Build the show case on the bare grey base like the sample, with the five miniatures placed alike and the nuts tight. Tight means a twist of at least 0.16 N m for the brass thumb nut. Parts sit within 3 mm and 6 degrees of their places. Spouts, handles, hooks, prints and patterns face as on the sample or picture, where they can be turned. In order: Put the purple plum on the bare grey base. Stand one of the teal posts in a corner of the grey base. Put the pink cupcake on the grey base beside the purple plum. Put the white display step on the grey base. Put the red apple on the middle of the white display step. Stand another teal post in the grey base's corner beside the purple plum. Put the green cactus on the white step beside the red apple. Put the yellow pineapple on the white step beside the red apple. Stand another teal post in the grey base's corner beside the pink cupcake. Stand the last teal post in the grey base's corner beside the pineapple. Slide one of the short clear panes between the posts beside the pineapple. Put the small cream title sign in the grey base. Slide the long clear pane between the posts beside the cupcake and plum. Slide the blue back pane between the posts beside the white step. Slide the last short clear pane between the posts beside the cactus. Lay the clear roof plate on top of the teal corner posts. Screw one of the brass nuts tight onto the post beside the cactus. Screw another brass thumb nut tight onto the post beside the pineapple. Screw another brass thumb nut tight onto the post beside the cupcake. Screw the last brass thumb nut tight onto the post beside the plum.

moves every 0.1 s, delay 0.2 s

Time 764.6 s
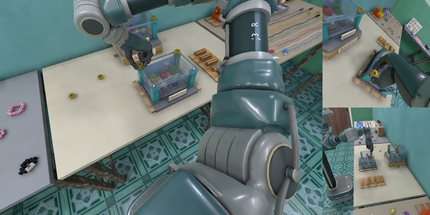C557 R481583352499600500581500559020t513528625i524564625m506563625r490541562l478540556e541518337 E459557

R500499498500461500500t501498500
R500499498500451500500t500499500
R500499498500448500500e549518492
R500499498501447500500
R499499498501447500500
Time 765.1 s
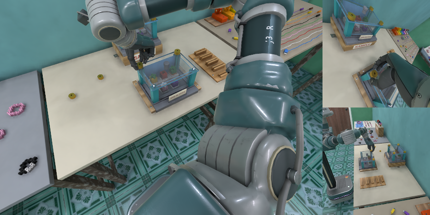C557 R481582353500600500539500592030t515524624i524569625m506569625r490540566l479539559e553521336 E459557

R499500498501448500500e548534484
R499500499500449500500
R500500499500451500500
R500499499500453501500
R500499499500455501500
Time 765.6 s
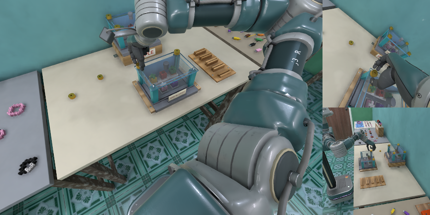C557 R480583352501600500446501584030t515524624i524569625m506569625r490541566l479539559e577535329 E459557

R500499499500456500500
R500500499500456500500
R500499499500455500500
R501500499500453500500
R500499499500450500500
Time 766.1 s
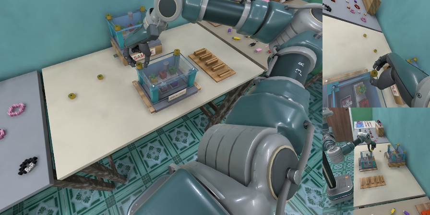C557 R480582352501600500401501515030t515524624i524569625m506569625r490541566l479539559e582542326 E459557

R500499498500448500500
R500499498500447500500
R500500498500447500500
R500500499500447500500
R500500499500447500500e456490513
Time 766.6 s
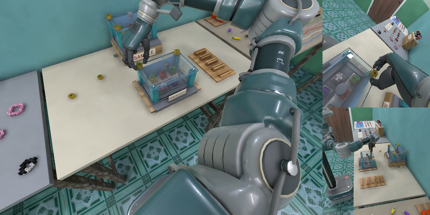C557 R481582352500600500429500430030t515524624i524569625m506569625r490541566l479539559e567538335 E459557

R500500499501447500500
R500499498501447499500e459490507
R501500499501446499500e463489504
R501500500501446499500e467479499
R500501499501451499500e475471494
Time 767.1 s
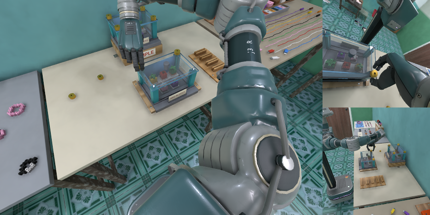C557 R481583352499600499519500402030t515524624i524569625m506569625r490541566l479539559e545534341 E459557

R500500499501460500500e482473493
R501500499501471500500
R501502499501482500500
R500502499500490500500e497497499
hold
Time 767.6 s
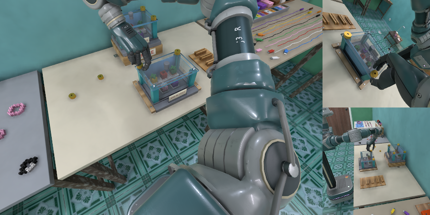C557 R481583352500600500584500446030t515524624i524569625m506569625r490541566l479539559e534523340 E459557

hold
hold
R500500499501502500500t500503500i500498500m500498500
R499500499501503500500t500505500i500496500m500495500
R499500499500504500500t500505500i500496500
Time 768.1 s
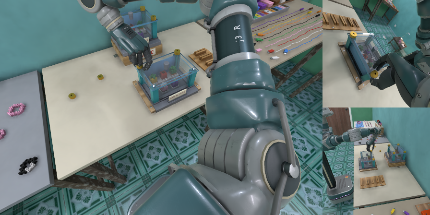C557 R481583352500600500588500453030t515524624i523569625m506569625r490541566l479539559e533521339 E459557

R500500499500505500500t500504500i500495500m500496500
R500499499500508500500t500503499i500499500m500500499
R500499499500513500500t501508498i500498499m500499499r500500498l500500498
R500499499500521500500t501512496i499497498m500497498r500500497
R500499498500530500500l501500497e508504501
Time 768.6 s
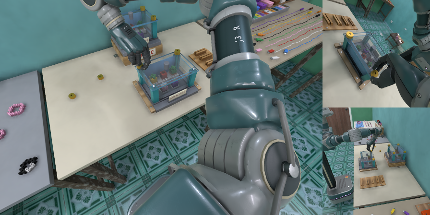C557 R481583352500600500583500444021t515528624i524564625m506565625r490541566l479539559e533522339 E459557

R500499498500541501500t502511497i499496499m500494498r500500497
R500499497500550501500r500500497l501501498e525504499
R500499497500554500500l500500498e534511499
R500499498500555500500r499500497l500500498e542519498
R500499498500555500500l500500498
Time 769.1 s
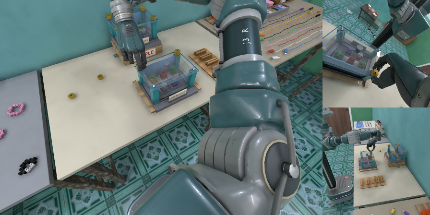C557 R481583352500600500525500403018t515531624i523563624m507564624r491540561l479540555e540524339 E459557

R499499498500555500500r500501497l500501498
R499499498500555500500t504509498i500497500m499496499l500501498e548521487
R499499499500555500500t502508498i500498500m499497499r500501498
R499499499500554501500r500501499l500501499
R499499499500553501500t501509498i499497499m500495499l500501499
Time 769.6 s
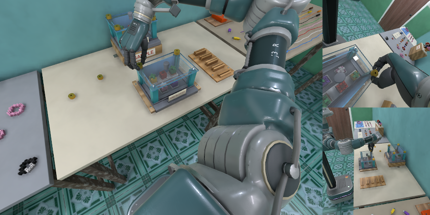C557 R480583352501600500430501428018t515530624i523563625m506564624r490541557l479541552e564533335 E459557

R499499499500549501500m500496499r499501499e530510482
R498499499500546500500i499496499r499501499
R498500499500545500500t501510497m500496498
R499500499500544501500t502512497i500496499m500495498
R500500500500544501500m500496499
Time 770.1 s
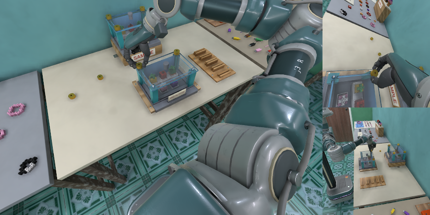C557 R480583352501600500401501512018t514530624i523563625m506563625r490542556l478542551e581540327 E459557

R500500500500546500500r500501500e493498505
R499500500500548499500
R499500500500551499500t503511497i499497499
R500500501500553500500t503510497i499498499m500496498
R500499501500555500500t503509498m500497499
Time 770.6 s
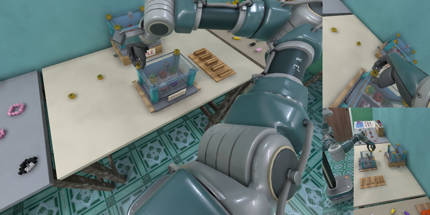C557 R480583352500600500443500582018t514530624i524562625m506563625r490543556l478542551e579539328 E459557

R500500500499556499500t503509498e447468516
R500499500499556498500t503511498m500497499
R501499500500556498500t504512497m500496498e448480510
R501499500500549498500e457487506
R501499500500538498500t503510497m500497499e468485501
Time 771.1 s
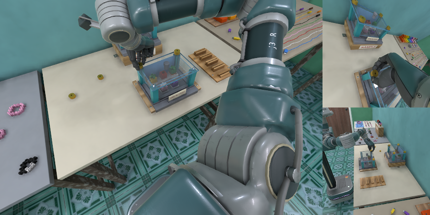C557 R480583353499600499540501592018t514530624i523562624m506563625r490543556l478542551e556525336 E459557

R501499499500524499500
R501499499500511499500e491493499
hold
Rt504512497m500496499
R500499499499500499500t504513497i499497500m500495498
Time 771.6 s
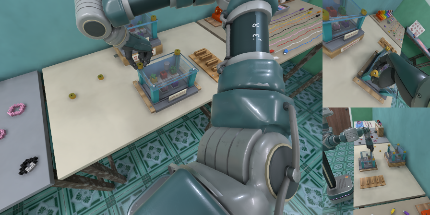C557 R481583353499600501578500563018t514530624i523562624m506563625r490543556l478542551e542519337 E459557

Rt503512497
R500498499499499499500t501506499i500498500m500498499
R500498499499498499500t499500500i500500499m500501500
R500497499500495499500t500499500i500501499
R500497499500491500500t500499500i500502500m500502500
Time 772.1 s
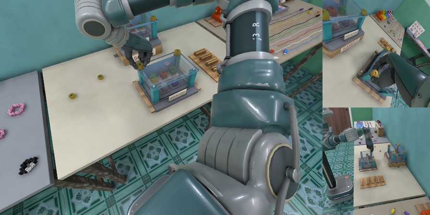C557 R481583353500600500577500564019t514529624i523563625m506563625r490543556l478542551e542518337 E459557

R500497499500478500500t500498499i500503500m500502500
R500498498500462500500t500498499i500503500m500503500
R501499498500451500500t500498500i500501500e543513493
R501500498500448500500t500498500i500501500m500502500r500499501l500499501
R500500498501448500500t501499500i500502500m500502500r500500503l500500503
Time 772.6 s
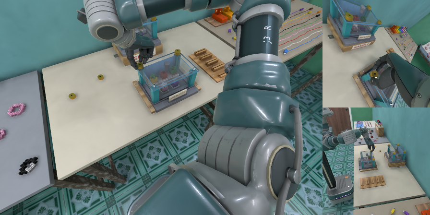C557 R481582353500600500543500590025t514526624i523566624m506567625r490543556l478542551e549520336 E459557

R499500498501448500500i500502501r500498506l500499503e550530485
R499500498501448500500i500502501r500499503l501498506
R499499498500449500500r500497504
R500500499500451500500r500498504l500500503
R500500499500453500500l500500502
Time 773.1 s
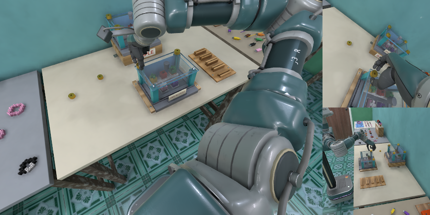C557 R480582352500600500450500586029t515525624i523568625m506569625r490541561l478539556e574533330 E459557

R500500499500455500500
R500499499500456501500r500501501
R500500499500456501500r500501501l501500501
R500499499500455500500
R500499499500453500500
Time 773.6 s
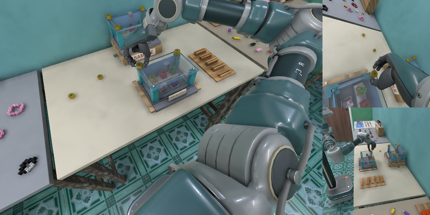C557 R480582352500600500402500519029t515525624i523569625m506569625r490540565l478539559e583542326 E459557

R500500499500451500500
R500500499500449500500
R500499498501447500500
R500499498501447500500
R500499498500447500500
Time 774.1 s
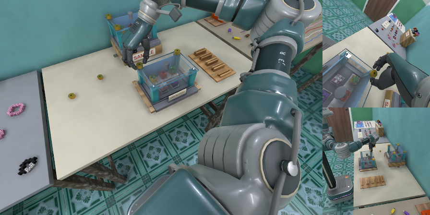C557 R480582352500600500424500435029t515525624i523569625m506569625r490540566l479539560e571538333 E459557

R500500499500447500500e455490513
R501500499501448499500
R501499499501448499500e462491506
R501501499501447499500e466490503
R500500500501447499500e468476498
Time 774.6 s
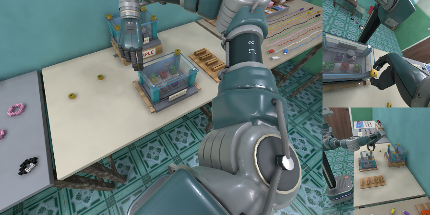C557 R481582352499600500512500401029t515525624i523569625m506569625r490540566l479539560e548535341 E459557

R500500499501453499500e474469494
R500500499501461500500e483474493
R501501499501471500500
R501502499501482500500e495494498
R500502499500492500500
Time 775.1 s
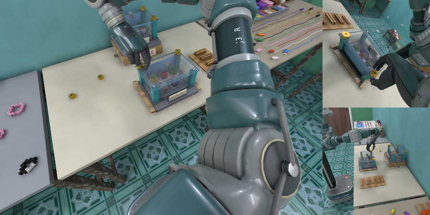C557 R481583352500600500582500443029t515525624i523569625m506569625r490540566l479539560e534523340 E459557

R499501499500497500500
Ri501501500
hold
Rt500499500i501500500
R500500499501502500500t500503500i500496500m500496500
R500500499501503500500
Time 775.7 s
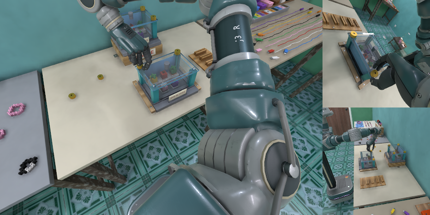C557 R481583353500600500589500454029t515525624i524569625m506569625r490540566l479539560e533521339 E459557

R500500499500504500500i500495500m500496500
R500500499500504500500t500503500m500497500
R500499499500506500500t500500501i499500500m500501500
R500499499500510500500t500503499i499498499m500498499l500500499
R500499499500518500500t501508498i499496499m500496499r500500497l500500497
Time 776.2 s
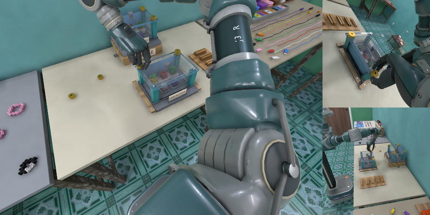C557 R481583353500600500586500449021t515528624i524564625m506565625r490540566l479539560e533522339 E459557

R500499498500526501500t501506498e507503501
R500499498500536501500t501506499m500495499r500500497l501500497
R500499498500545500500t501507498i500496499r500500497l501501498e519504500
R499499498500550500500l501501498
R499499498500551500500r500500497l500500498e535513499
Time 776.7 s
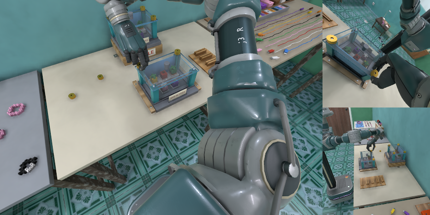C557 R481583352500600500552500414019t515529624i523563625m507564625r490540562l479539556e536523339 E459557

R500499498500551500500t500506499l500500498e542522498
R500499498500551500500r500501497l500500498
R499499499500551500500
R499499499500551500500i499497499r500501498l500501498
R499499499500552500500
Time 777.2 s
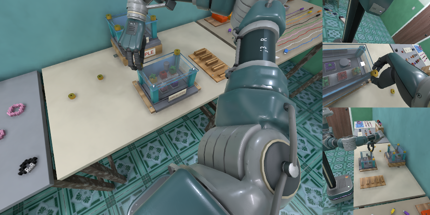C557 R481583352500600500460500408019t515529624i524563625m507564625r490541558l479540553e555530338 E459557

R499500499501552501500
R499500499501550501500r499501499l500501499
R499499499500548500500
R499500500499547500500
R499500500500546501500
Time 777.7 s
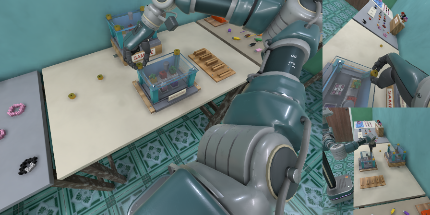C557 R480583352500600501402501478019t515529624i524563625m507563625r490542556l478542551e577538330 E459557

R499499500500545501500t500509497m499496498r500501500
R500500500500545500500t501510497i499496499
R500500500500546500500t501511497
R500499500500548500500m500495498
R500499501500550500500
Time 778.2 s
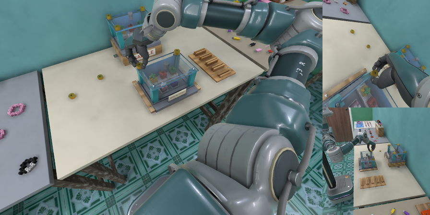C557 R480583352500600500419500558018t515529624i523562625m506563625r490543556l478542551e583541326 E459557

R500499501500551500500t500511497i499495499m500494498
R500499500500552500500t500512497m500495498
R500499500500549499500
R500499500500545499500e456477511
R501499500500541499500t501511497i500497499
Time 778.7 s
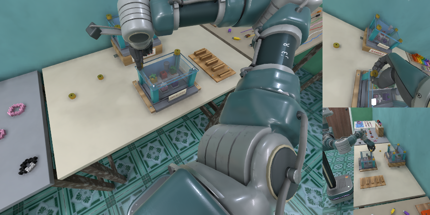C557 R480583353499600500498500600018t515529624i523562625m506562625r490543556l478542551e567530333 E459557

R501499499500538499500t502510497m500496498
R501499499499536500500t502509498i500498499m500496499e470490504
R501499499499535500500e472484500
R500499499499531499500t502511497
R500499498500526499500t502509498e482494500
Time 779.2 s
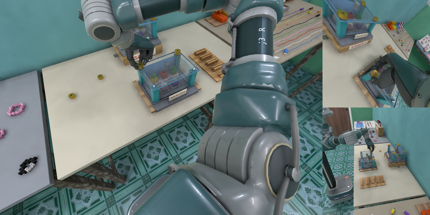C557 R481583353499600500565500576019t514529624i524561625m507563625r490543556l478542551e547522338 E459557

R501499498500516500500t502507499i500499500m499496498
R500499498500506500500
Rt503508498i499498500
R500499499t503509498i499497499m500495498
Rt502507499m500496499
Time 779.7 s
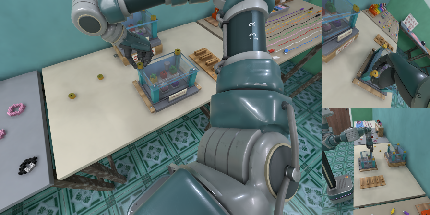C557 R481583353500600500585500552019t514529624i524562625m506563625r490543556l478542551e539518337 E459557

R500498499500499500500t501503500i500499500m500498500
R500498498500498500500t500499500i500501500m500501500
R500497498500494500500i500502500
R500497498500489500500t500498500i500502500m500502500
R500498499500475500500t500498500i500503500m500503500
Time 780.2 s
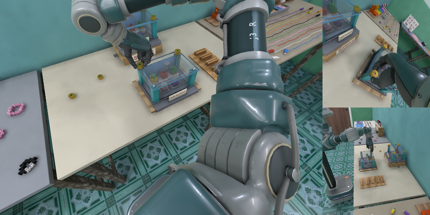C557 R481583353500600500584500554021t514527625i524563625m506564626r490543556l478542551e540518337 E459557

R500499499500460500500t500496500i500505500m500505500e531503496
R500499499501451501500i500505500r500499504l500500503
R500499498501449501500l500499504
R500500498501449500500t501500500i500502500m500501500r500498507l501498506e550522490
R499499498501449500500l501498503
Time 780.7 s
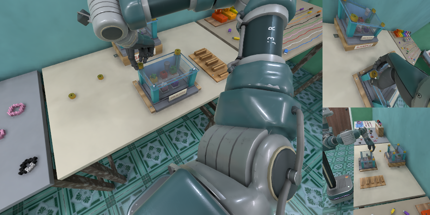C557 R481582353500600500534500594031t514523625i524569625m506569625r490542558l478542553e552520336 E459557

R499499498500448500500r500499505
R500500498500448500500r500500502l500500502
R500500499500450500500r500500502
R500500499500453500500
R499499499500454501500
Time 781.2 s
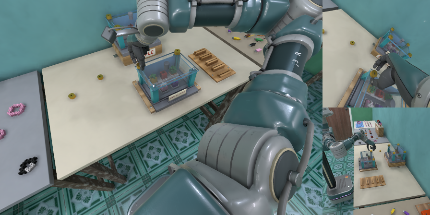C557 R480582352501600500443501582031t515524625i524570625m506570625r490540565l478540558e576535329 E459557

R500500499500454501500l501499501e507507495
R500499499500455501500
R500499499500454500500e491500507
R501500499500453500500
R500500499500451500500
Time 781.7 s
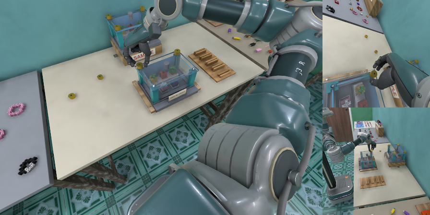C557 R480582352500600500401500511031t515524625i524570625m506570625r490540566l479539559e582541326 E459557

R500499498501449500500
R500499498500448500500
R500499499500448500500
R500499499500448500500
R500500498500448500500e457493514
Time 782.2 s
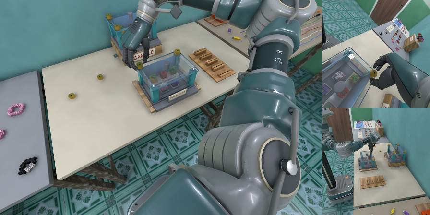C557 R481582352500600500432500427031t515524625i524570625m506570625r490540566l479539559e568538334 E459557

R500500499501448500500e457490511
R501500499501449499500e459490508
R501500499501449499500
R501501499501450499500e468487502
R500501499501457499500e474476497
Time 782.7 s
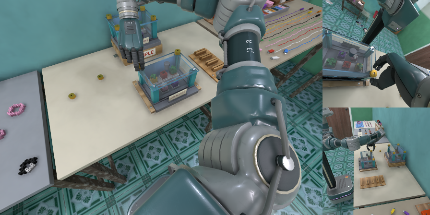C557 R481582352499600500521500402031t515524625i524570625m506570625r490540566l479539559e546534341 E459557

R500500499501466499500e481476495
R501501499500477500500e489485496
R500502499500487500500
R500501499
R500500499501499500500
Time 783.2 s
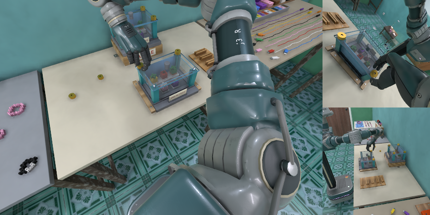C557 R481583352500600499575500434031t515524625i524570625m506570625r490540566l479539559e535525340 E459557

hold
Rm500501500
R500500499500500500500t500504500i500497500m500497500
Rt500506500i500492500m500491500
Ri500490500m500493500
R500501499t500505500i500495500m500495500
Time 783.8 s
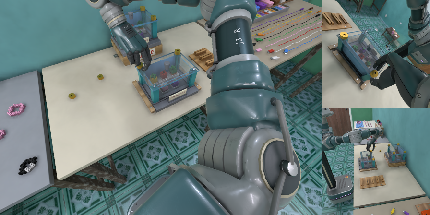C557 R481583353500600500577500436030t515524625i524570625m506569625r490540566l479539559e534524340 E459557

Rt500501500i500501500m500499500
Rt501511497i499498499m500495498r500500498l500500499
Rt502520493i499493498m500490496r500500497l500500497
Rt502526490i499489496m499487494l501500497
Rt502524491r500500497
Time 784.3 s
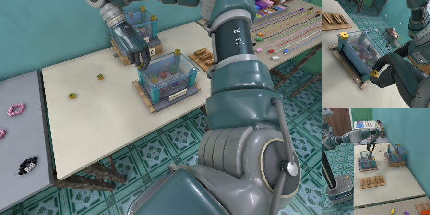C557 R481583353500600500577500436018t515530625i523563625m506563625r490540565l479539559e534524340 E459557

Rt502524491i498489496m499487494r500500497l501501498
Ri498490497m500487495l500500498
Rr500500497l500500498
R500500499500502500500l500500498
R500500499500505500500r500501497l500501498
R500500499500508500500
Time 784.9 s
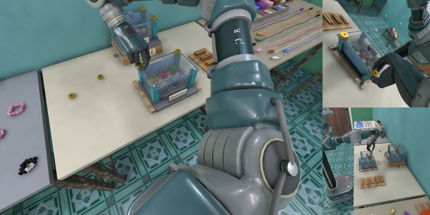C557 R481583353500600500577500436016t515531624i524561625m506562625r490540560l479539554e534524340 E459557

R500500498501512500500
R500500498501515500500r500501498l500501499
R500500498500516500500e505500500
R499500498500516500500
R499500498500517500500t506525491r500501499l500501499
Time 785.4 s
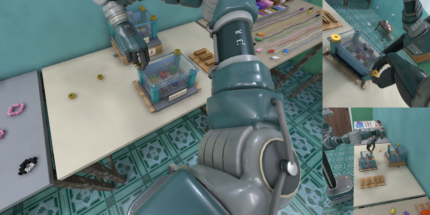C557 R481583353500600500562500422016t513530624i524560625m506562625r490541557l478541552e536525340 E459557

R500500498500517501500
R500500498501515501500
R499500498501514500500
R499500498500513500500e506500499
R499500498500513500500t508525491i498492497r499501500
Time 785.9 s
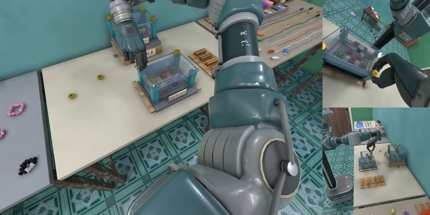C557 R481583352500600500537500407016t512530624i524560625m506563625r490542556l478542551e540526340 E459557

R499500498500512500500
R499500499500512500500
R499500499501511500500
R499500498501509500500
R499501498500506500500t508525491m499485494
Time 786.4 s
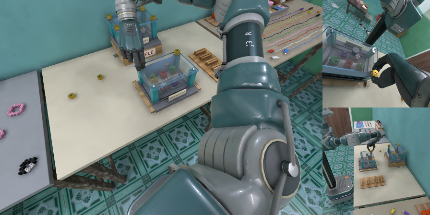C557 R481583352500600499516499401016t513531624i523560625m506563625r490543556l478542551e543527340 E459557

hold
R498500499
hold
Rt506518494i499495498m499489495
Rt502505499i500498500m500497499
Rt500499500i500501500m500501500
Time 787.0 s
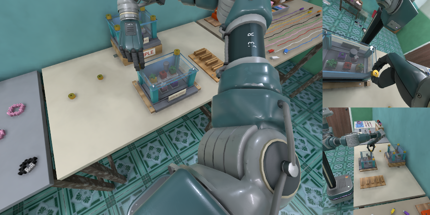C557 R481583352500600499509499400016t513530624i523560624m506564625r490543556l478542551e545527340 E459557

Rt500498500i500501500m500501500
Rt500498500i499502500m500502500
Rt500498500i499502500m500502500
Rt501495500i500507500m500506500r500499502l500499501
Ri500509500m500506500l501498503
Rt502497500i500509500m500506500r500498506l501498506
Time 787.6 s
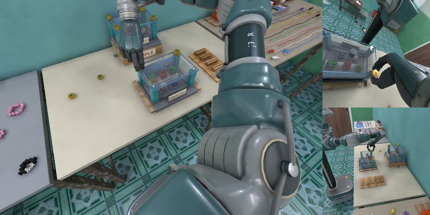C557 R481583352500600499508499400022t513527624i523563625m507566625r490543556l478542551e545527340 E459557

Ri500507501m500504501r500499504l501499503
Rl500500502
Rr500500502l500500502
Rm499500500
Ri500501500r500500502
Ri500500501m500499500r500500502l501500502
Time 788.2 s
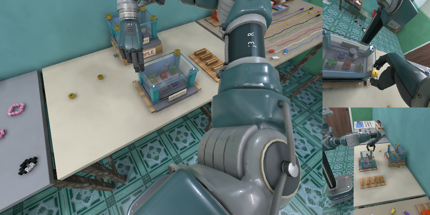C557 R481583352500600499509499400035t515523624i523573625m506573625r490541562l478540557e545527340 E459557

R501500498501498500500i500499500r500500502
R501499498501491500500m500498500r500500502
R501498499501482500500i501499500m500498500e488496501
R500498499500470500500i501499500
R500498498500462500500i500498500e478495501
R500499499500462500500
